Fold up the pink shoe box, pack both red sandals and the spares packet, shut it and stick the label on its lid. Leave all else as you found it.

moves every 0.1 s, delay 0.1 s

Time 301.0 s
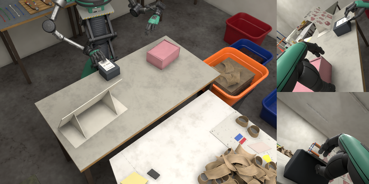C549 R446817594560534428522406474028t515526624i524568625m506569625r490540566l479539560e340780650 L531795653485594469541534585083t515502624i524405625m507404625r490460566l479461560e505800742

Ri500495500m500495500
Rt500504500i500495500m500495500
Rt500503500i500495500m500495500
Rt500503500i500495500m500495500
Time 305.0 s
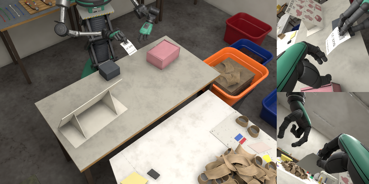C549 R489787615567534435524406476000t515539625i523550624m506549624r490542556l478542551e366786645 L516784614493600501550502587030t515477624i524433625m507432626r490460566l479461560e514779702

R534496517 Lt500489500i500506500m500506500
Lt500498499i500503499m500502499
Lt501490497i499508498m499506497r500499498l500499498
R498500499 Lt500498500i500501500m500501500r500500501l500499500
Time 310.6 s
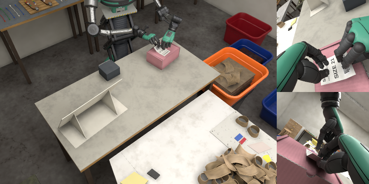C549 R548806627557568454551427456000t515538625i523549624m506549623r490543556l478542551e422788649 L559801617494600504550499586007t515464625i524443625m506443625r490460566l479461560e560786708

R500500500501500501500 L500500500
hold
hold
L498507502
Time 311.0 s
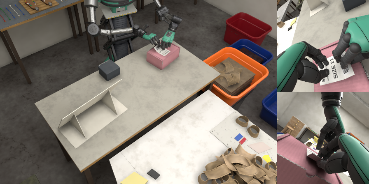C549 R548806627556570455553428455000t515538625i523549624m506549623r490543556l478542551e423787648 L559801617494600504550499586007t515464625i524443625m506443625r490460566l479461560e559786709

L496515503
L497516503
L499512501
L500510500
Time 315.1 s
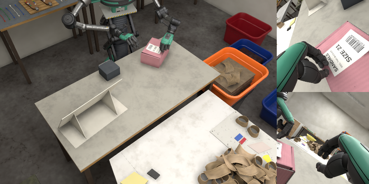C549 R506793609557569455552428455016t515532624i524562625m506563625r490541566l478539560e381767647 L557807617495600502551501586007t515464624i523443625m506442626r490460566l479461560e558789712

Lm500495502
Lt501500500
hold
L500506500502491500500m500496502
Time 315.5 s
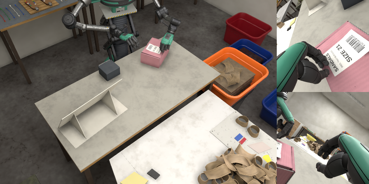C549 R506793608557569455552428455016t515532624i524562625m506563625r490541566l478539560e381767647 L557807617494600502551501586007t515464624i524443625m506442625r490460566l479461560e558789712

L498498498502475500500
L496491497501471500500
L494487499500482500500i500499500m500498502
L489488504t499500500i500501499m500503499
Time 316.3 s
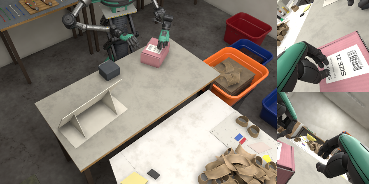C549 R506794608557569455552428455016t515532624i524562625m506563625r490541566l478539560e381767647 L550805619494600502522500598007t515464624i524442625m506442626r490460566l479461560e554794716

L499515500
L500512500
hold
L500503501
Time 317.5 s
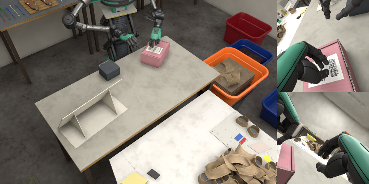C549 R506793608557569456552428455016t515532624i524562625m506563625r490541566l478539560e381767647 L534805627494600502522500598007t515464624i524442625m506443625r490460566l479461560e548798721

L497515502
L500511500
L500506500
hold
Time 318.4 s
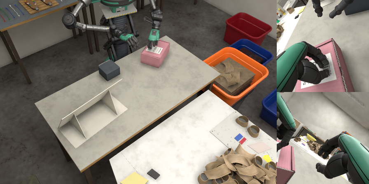C549 R506794608557569456552428454027t515526624i524568625m506568625r490541566l478539560e381767647 L534806627494600502522499598018t515469624i524437625m506436625r490460566l479461560e548799722

L507471515t500518500i500483500m500482500
L513472526m500491500
L516473536t500506500m500498500
L519474541
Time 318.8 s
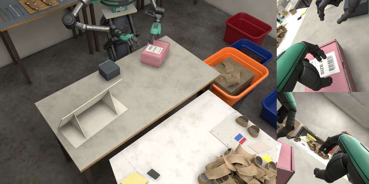C549 R506794608557569456552428455046t515517624i524577625m506578625r490541566l478539560e381767647 L538795637494600501522500598052t515486624i524421625m506419625r490460566l479461560e552798725

L520475542e516498522
L515481533e519494519
L507490517e514495511
L502497505
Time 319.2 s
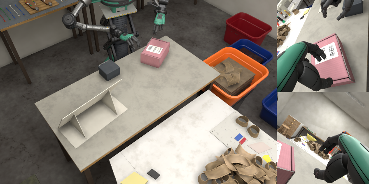C549 R506794608557569456552428455046t515516624i524577625m506578625r490541566l478539560e381767647 L544787650494600501522500598053t515487624i524420625m506419625r490460566l479461560e558797732

hold
hold
hold
hold
R499499502
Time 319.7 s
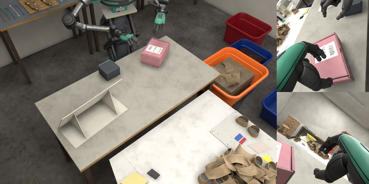C549 R506794608557569456552428455046t515516624i524577625m506578625r490541566l478539560e381767647 L544787650494600502522500597053t515487624i524420625m506419625r490460566l479461560e558796732

R499498502
hold
hold
R500500500
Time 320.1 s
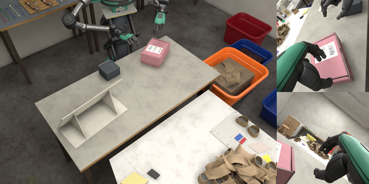C549 R506793608557569455552428455046t515516624i524577625m506578625r490541566l478539560e381767647 L544787650494600502522500597053t515487624i524420625m506419625r490460566l479461560e558796732

hold
hold
hold
hold
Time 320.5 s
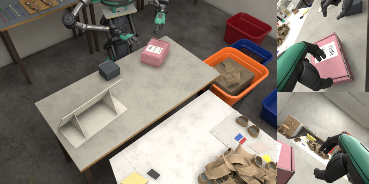C549 R506793608557569456552428455046t515516624i524577625m506578625r490541566l478539560e381767647 L544787650494600502522500597053t515487624i524420625m506419625r490460566l479461560e558796732

hold
hold
hold
hold
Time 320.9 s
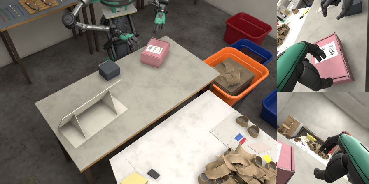C549 R506793608557569456552428454046t515516624i524577625m506578625r490541566l478539560e381767647 L544787650494600502522500597053t515487624i524420625m506419625r490460566l479461560e558796732

done
